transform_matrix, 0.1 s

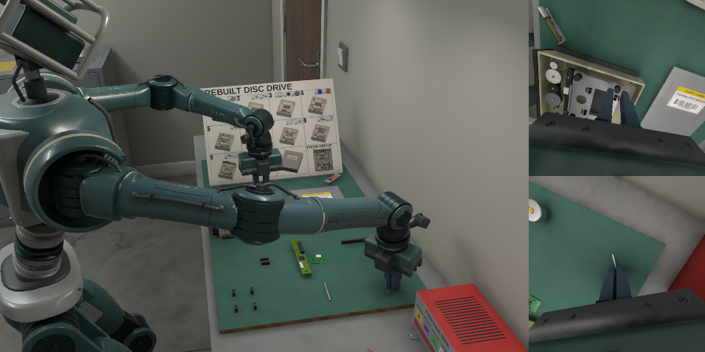R 611 -431 26, 17 5 -99, 28 -96 0, 2. L 528 13 65, 0 0 -100, 96 -26 0, 14. Base. Camera -37 -1064 762, 42 78 -47, 87 -49 -3
right matrix: 0.946 0.278 0.165 0.611 0.274 -0.961 0.048 -0.431 0.172 0.000 -0.985 0.026; gripper: 0.002
left matrix: 0.262 0.965 0.000 0.528 0.965 -0.262 0.001 0.013 0.000 0.000 -1.000 0.065; gripper: 0.014
base: 0.000 0.000 0.000

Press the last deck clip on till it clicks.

right matrix: 0.946 0.278 0.165 0.611 0.274 -0.960 0.050 -0.431 0.173 -0.002 -0.985 0.025; gripper: 0.000
left matrix: 0.262 0.965 0.000 0.528 0.965 -0.262 0.001 0.013 0.001 0.000 -1.000 0.065; gripper: 0.000
